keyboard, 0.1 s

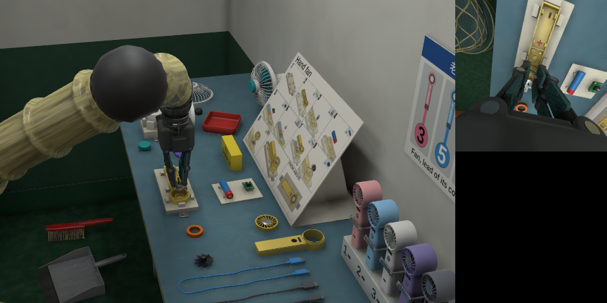R -110 859 1323, 0 100 0, 97 0 25, 14. Base. Camera 929, 1 51 86, 100 -2 0

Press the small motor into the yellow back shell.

> x14
